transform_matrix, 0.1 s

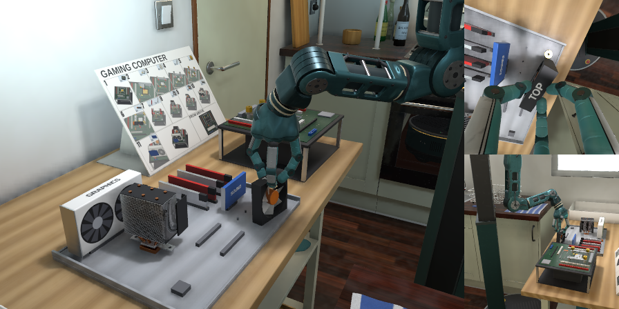R 343 14 102, 0 0 -100, -74 67 0, 24, tips 0 -27 153, 15 9 150, -15 9 150. Base. Camera 431 759 488, 0 -91 -41, -100 0 0
matrix: -0.670 -0.742 -0.002 0.343 -0.742 0.670 -0.002 0.014 0.003 0.001 -1.000 0.102; gripper: 0.024; thumb: 0.000 -0.027 0.153; index: 0.015 0.009 0.150; middle: -0.015 0.009 0.150
base: 0.000 0.000 0.000

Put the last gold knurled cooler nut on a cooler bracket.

matrix: -0.670 -0.742 -0.002 0.342 -0.742 0.670 -0.002 0.015 0.003 0.000 -1.000 0.102; gripper: 0.009; thumb: 0.000 -0.004 0.142; index: -0.005 -0.003 0.137; middle: 0.004 -0.002 0.138
